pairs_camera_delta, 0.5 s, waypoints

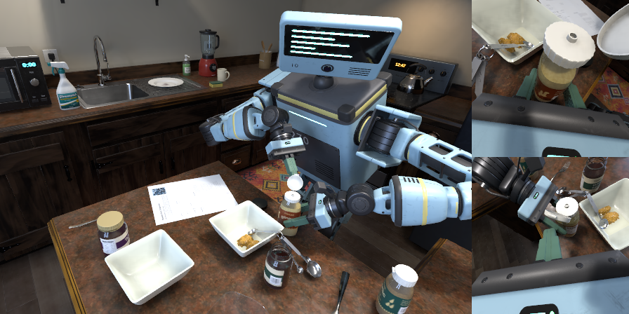R 180 64 872, 24 93 -29, -93 14 -33, 0. L 162 182 855, -81 34 47, 29 -47 83, 44. Camera 625, 5 -87 -49

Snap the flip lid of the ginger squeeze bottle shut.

R: position x=-4 y=-9 z=-32 grip=+1 | L: position x=+0 y=+0 z=+0 rotation rx=+0.0 ry=+0.1 rz=+0.0 grip=-1
